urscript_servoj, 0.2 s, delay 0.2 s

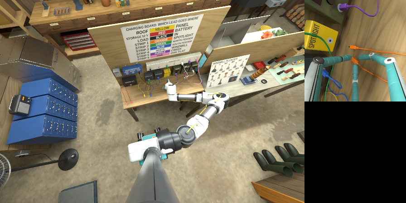R joints 76 68 -108 126 22 -67 -84, 590 -328 56, 62 -16 -77, -74 20 -64, 22, tips 0 -18 200, 15 9 199, -15 9 199. Torso joints 428. Base. Camera 38 -24 1048, 37 -9 -93, -24 -97 0
servoj([1.3228, 1.1855, -1.8875, 2.1985, 0.3865, -1.1623, -1.4708])
rq_move(223)
set_thumb([0.000, -0.018, 0.200])
set_index([0.015, 0.009, 0.199])
set_middle([-0.015, 0.009, 0.199])
set_torso([0.428])
set_base([0.000, 0.000, 0.0000])

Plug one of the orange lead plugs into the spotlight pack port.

servoj([1.3433, 1.2283, -1.8968, 2.1539, 0.4435, -1.0117, -1.6445])
rq_move(225)
set_thumb([0.000, -0.018, 0.199])
set_index([0.014, 0.009, 0.199])
set_middle([-0.015, 0.009, 0.200])
set_base([0.000, 0.000, 0.0002])
